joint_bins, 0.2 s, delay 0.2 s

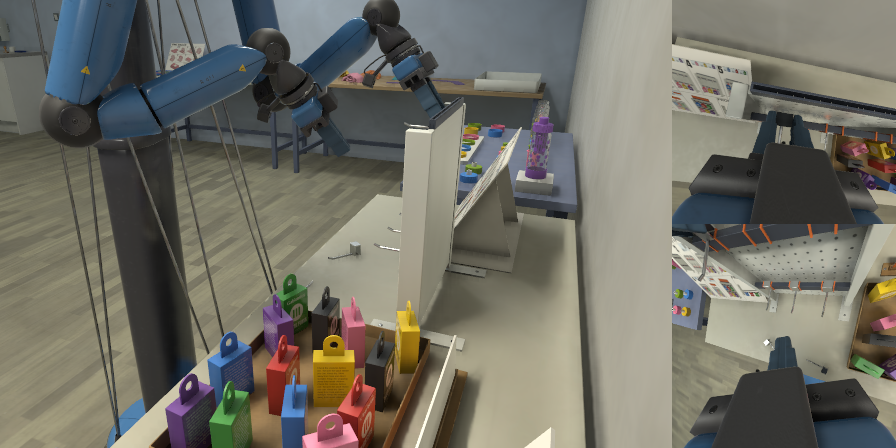R joints -32 -29 141 0 -75 31, 336 -58 1068, 52 32 -80, 10 -95 -31, 0. L joints -22 5 123 -4 -93 6, 521 58 1119, 56 -15 -82, -25 -97 0, 23. Torso joints 833. Base. Camera 458 -1006 1301, -13 92 -38, 99 14 0

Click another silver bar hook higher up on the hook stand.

128 128 128 128 128 128 1 128 127 127 128 131 128 26 128 128 128 128
